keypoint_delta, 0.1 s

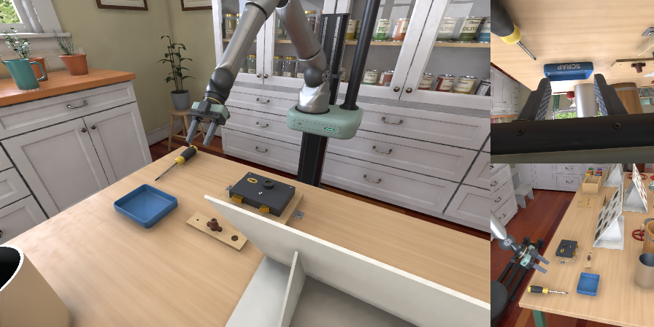R -148 299 628, -31 65 -70, 91 -1 -42, 52. Base. Camera 397, -1 52 85, 100 1 0

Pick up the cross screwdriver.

R469529548488464478488465478 B500500500
